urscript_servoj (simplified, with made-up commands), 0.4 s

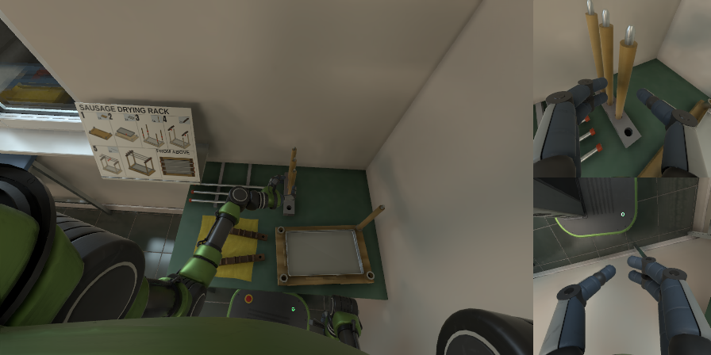R joints 0 -30 78 0 -84 0, 104 -220 750, 7 0 -100, 100 0 7, 16, tips 0 -18 145, 12 16 146, -12 16 146. L joints -7 -6 85 74 -61 14, 554 23 1004, 81 -42 -42, -46 -89 0, 40, tips 0 29 145, 12 -28 147, -12 -28 146. Torso joints 836. Base. Camera 98 13 1825, 49 10 -86, 20 -98 0
right: servoj([-0.0059, -0.5175, 1.3638, 0.0046, -1.4733, 0.0036])
right: rq_move(222)
right: set_thumb([0.000, -0.018, 0.145])
right: set_index([0.012, 0.016, 0.146])
right: set_middle([-0.012, 0.016, 0.146])
left: servoj([-0.1286, -0.1021, 1.4808, 1.2987, -1.0628, 0.2460])
left: rq_move(174)
left: set_thumb([0.000, 0.029, 0.145])
left: set_index([0.012, -0.028, 0.147])
left: set_middle([-0.012, -0.028, 0.146])
set_torso([0.836])
set_base([0.000, 0.000, 0.0000])

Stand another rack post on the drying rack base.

right: rq_move(223)
right: set_index([0.012, 0.015, 0.146])
right: set_middle([-0.012, 0.015, 0.146])
left: servoj([-0.1342, -0.0975, 1.4787, 1.2959, -1.0551, 0.2520])
left: set_index([0.012, -0.029, 0.147])
set_base([0.000, 0.000, 0.0002])
